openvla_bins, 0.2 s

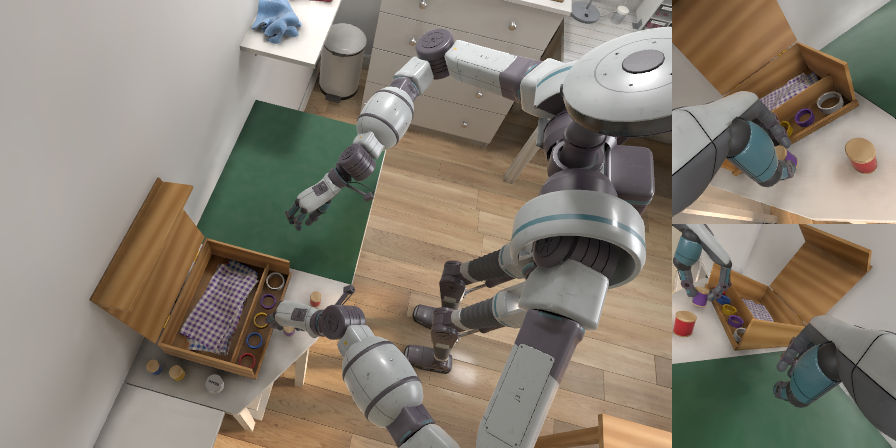R -98 -5 1416, -33 58 74, -82 21 -54, 17, tips 22 39 153, 30 77 155, 5 76 155. L -128 279 1296, -18 45 87, 95 31 4, 24, tips 21 -34 153, 29 -76 154, 6 -82 155. Base. Camera 1328, 9 -48 -87

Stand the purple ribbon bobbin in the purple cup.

128 128 128 128 128 128 37 128 128 128 128 128 128 128 128 128 127 122 122 128 126 129 19 128 128 128 128 128 128 128 128 128 128 128 128
